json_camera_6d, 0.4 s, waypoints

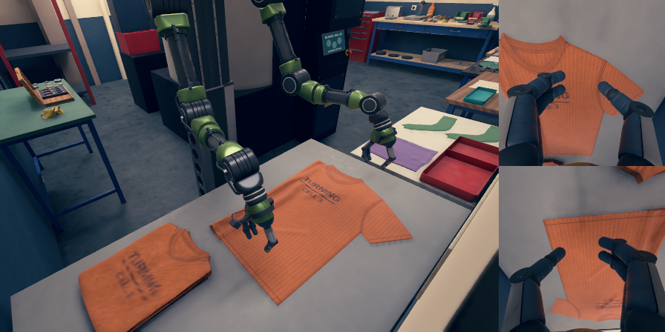R 29 211 739, 3 81 58, -62 -44 65, 49, tips 0 -34 146, 12 32 147, -12 32 146. L 507 -17 1037, 3 81 58, 60 45 -66, 49, tips 0 33 146, 12 -33 147, -12 -32 147. Base. Camera 762, -3 -82 -58
{"right": {"position": [0.029, 0.211, 0.739], "rotation": [-0.783, 0.379, -0.493, -0.622, -0.439, 0.649], "gripper": 0.049, "thumb": [0.000, -0.034, 0.146], "index": [0.012, 0.032, 0.147], "middle": [-0.012, 0.032, 0.146]}, "left": {"position": [0.507, -0.017, 1.037], "rotation": [0.798, -0.373, 0.474, 0.602, 0.450, -0.660], "gripper": 0.049, "thumb": [0.000, 0.033, 0.146], "index": [0.012, -0.033, 0.147], "middle": [-0.012, -0.032, 0.147]}, "base": [0.000, 0.000, 0.000]}

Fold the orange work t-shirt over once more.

{"right": {"position": [0.032, 0.298, 0.801], "rotation": [-0.783, 0.379, -0.493, -0.621, -0.437, 0.650], "gripper": 0.049, "thumb": [0.000, -0.034, 0.145], "index": [0.012, 0.033, 0.147], "middle": [-0.012, 0.032, 0.146]}, "left": {"position": [0.510, 0.069, 1.099], "rotation": [0.798, -0.373, 0.474, 0.602, 0.449, -0.660], "gripper": 0.049, "thumb": [0.000, 0.033, 0.146], "index": [0.012, -0.032, 0.147], "middle": [-0.012, -0.032, 0.147]}, "base": [0.000, 0.000, 0.000]}
